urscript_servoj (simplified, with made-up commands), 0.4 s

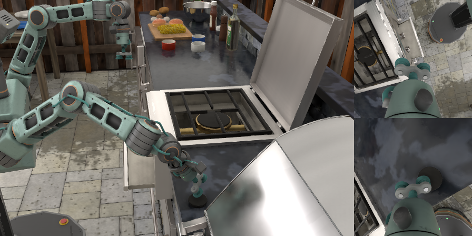R joints 131 16 -57 65 -60 -21 -130, 641 -583 962, 55 0 -83, -59 -71 -39, 40. L joints 156 -1 30 67 -3 -87 75, 532 32 1165, -1 -20 -98, -71 69 -13, 40. Torso joints 493. Camera 310 -1402 1682, 26 84 -48, 96 -30 0
right: servoj([2.2920, 0.2836, -0.9911, 1.1282, -1.0506, -0.3747, -2.2635])
right: rq_move(0)
left: servoj([2.7256, -0.0209, 0.5199, 1.1608, -0.0474, -1.5208, 1.3173])
left: rq_move(0)
set_torso([0.493])

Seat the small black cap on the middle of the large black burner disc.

right: servoj([2.2292, 0.4049, -0.8603, 0.8071, -1.1224, -0.7635, -2.1038])
left: servoj([2.7259, -0.0203, 0.5196, 1.1618, -0.0476, -1.5207, 1.3170])
